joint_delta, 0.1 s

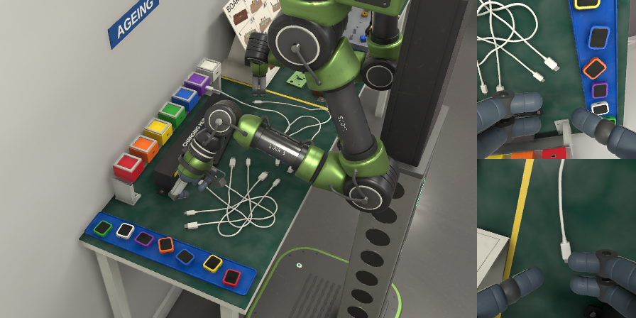R joints -6 -16 107 -43 -80 -104, 391 -270 52, 2 -7 -100, -39 92 -7, 21, tips 0 -20 129, 12 18 130, -12 19 130. L joints 3 -32 139 -34 -82 -109, 315 286 173, 19 -6 -98, 29 96 0, 25, tips 0 22 130, 12 -21 131, -12 -21 131. Torso joints 777. Base. Camera -217 1102 1292, 31 -62 -72, -90 -44 0

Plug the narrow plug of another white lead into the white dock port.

R503501458497537525501t500500500i500500500m500500500 L500500500500500500501t500500500i500500500m500500500 B500500500
